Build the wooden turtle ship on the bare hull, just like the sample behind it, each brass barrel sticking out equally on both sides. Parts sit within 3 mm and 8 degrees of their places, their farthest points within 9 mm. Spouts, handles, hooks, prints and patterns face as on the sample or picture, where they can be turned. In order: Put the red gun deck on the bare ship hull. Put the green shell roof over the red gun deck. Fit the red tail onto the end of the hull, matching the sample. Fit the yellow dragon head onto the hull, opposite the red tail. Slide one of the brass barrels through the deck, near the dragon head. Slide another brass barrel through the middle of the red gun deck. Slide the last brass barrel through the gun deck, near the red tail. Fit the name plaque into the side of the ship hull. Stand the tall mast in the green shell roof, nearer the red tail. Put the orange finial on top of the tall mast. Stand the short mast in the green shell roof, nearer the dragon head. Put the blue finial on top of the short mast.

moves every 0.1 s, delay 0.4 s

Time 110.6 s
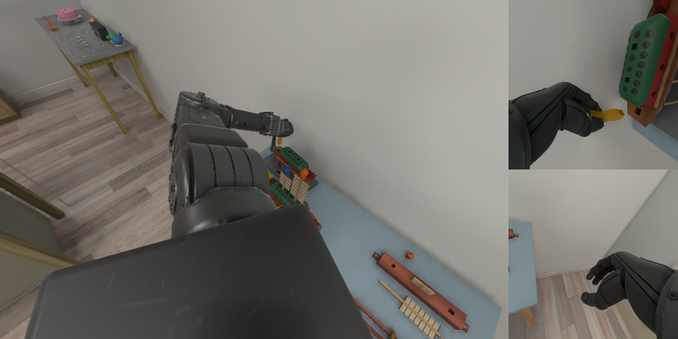C552 R603635154502597525600500493022t513522604i520557606m505557605r492533556l482533550e540539110 L527657420480581555406500466008t513472604i520452606m506451605r491464547l482465543e464579352 E573552

L500518500501486500500
L500520499
L500519499500496500500
L500513499
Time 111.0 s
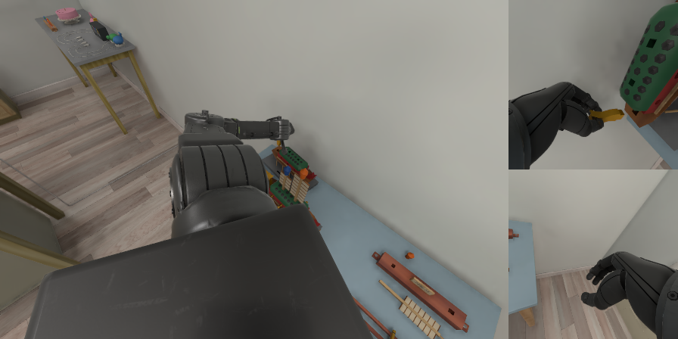C552 R603636154502597525600500493022t513522604i520557606m505557605r492533556l482533550e540539110 L527659420467581549417500444008t513472604i520452606m506451605r491464547l482465543e467589348 E573552

hold
Lt503487496m499505498
L499500500
L499500500
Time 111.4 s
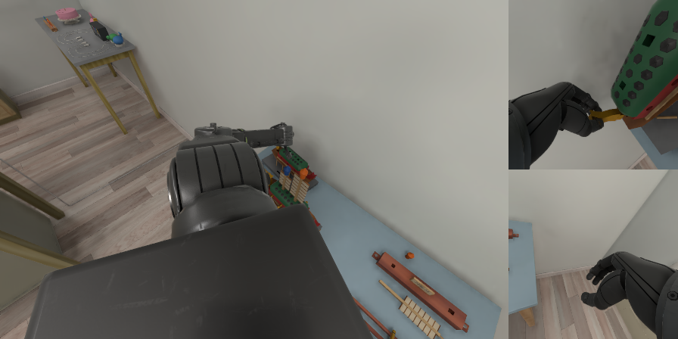C552 R603636154502597525600500493022t513522604i520557606m505557605r492533556l482533550e540539110 L527666420461581545425500434008t513472604i520452606m506451605r491464547l482465543e473597345 E573552

hold
hold
hold
L498500500500501499500
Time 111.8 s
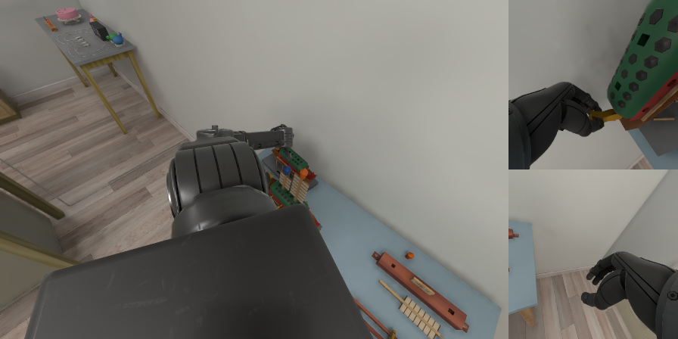C552 R603636154502597525600500493022t513522604i520557606m505557605r492533556l482533550e540539110 L527667420461581544425500434008t514472604i520452606m506451605r491464547l482465543e474598344 E573552

L498500500499501499500
hold
L499500500498501499500
L499500500
L499500500499501499500
L498500500499501499500
